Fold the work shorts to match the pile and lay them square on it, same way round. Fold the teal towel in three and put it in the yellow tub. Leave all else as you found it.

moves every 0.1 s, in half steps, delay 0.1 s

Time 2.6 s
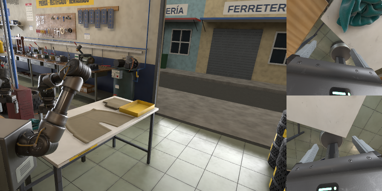C518 R367642498500600500600500498110e422549470 L260650550500600500600500498110e231572495

hold
B500500499
B500500495
B500500489
B500500483
B500500477
L503500500 B500500472
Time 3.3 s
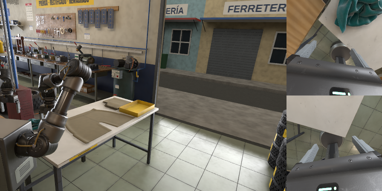C518 R370642496500600500600500495110e425549466 L265650552500600500600500495110e234572499

R501500498 B500500467
B500500462
B500500457
L502498501 B500500452
B500500447
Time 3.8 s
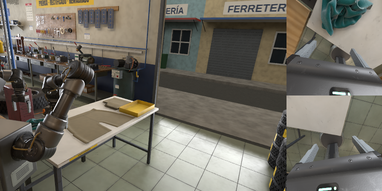C518 R381642490500600500598500482110e432549452 L285650559500600500598500482110e248572512

B500500442
R503500500 L501500498 B500500439
B500500435
L501500498 B500500430
B500500427
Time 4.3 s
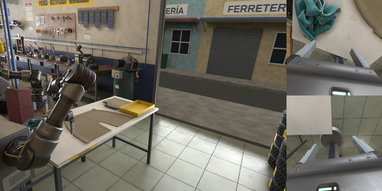C518 R398642478500600500592500461110e439549428 L318650566500600500592500461110e274572528

B500500425
B500500420
B500500417
B500500415
L501498498 B500500415
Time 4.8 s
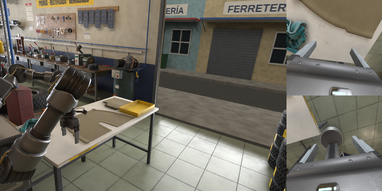C518 R414642456500600500578500437110e441549397 L363650563500600500578500437110e310572539

B500500412
B500500410
L501500498 B500500409
R500500497 B500500408
B500500407
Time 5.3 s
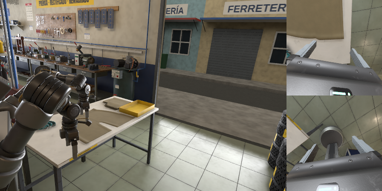C518 R425642428500600500554500416110e432549363 L410650545500600500554500416110e352572539

B500500408
B500500407
B500500408
B500500411
B500500410
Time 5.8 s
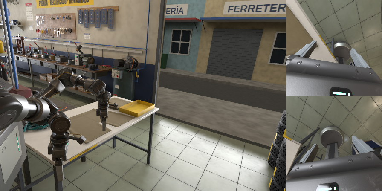C518 R427642396500600500524500403110e412549333 L450650512500600500524500403110e393572525

B500500413
B500500416
B500500417
B500500420
B500500422
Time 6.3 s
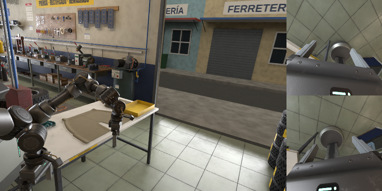C518 R419642368500600500494500400110e386549312 L476650471500600500494500400110e425572501

L499498502 B500500426
B500500429
B500500433
B500500438
B500500442
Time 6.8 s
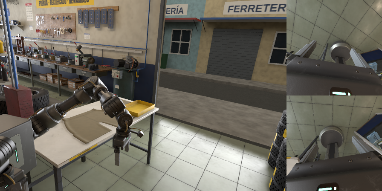C518 R406642347500600500469500405110e360549301 L487650433500600500469500405110e445572475

B500500446
R502498501 B500500450
L500500503 B500500455
B500500460
B500500466
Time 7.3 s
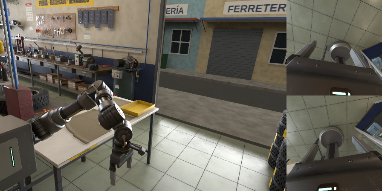C518 R394642334500600500452500412110e342549298 L489650404500600500452500412110e455572454

R500500503 B500500470
B500500476
L499500502 B500500481
B500500488
R502500501 L500500503 B500500493
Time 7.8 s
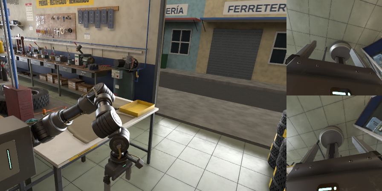C518 R387642329500600500445500417110e333549297 L488650390500600500444500417110e458572444

B501500499
B504500505
B510500513
B516500521
L504502501 B522500528
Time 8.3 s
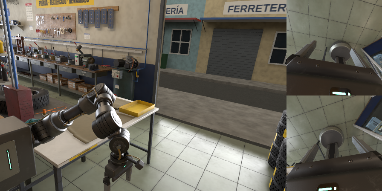C518 R390642329500600500446500416110e339549296 L490650391500600500445500416110e460572446

B528501535
B533501542
R502500501 B538502548
L502502501 B543502553
B547502559
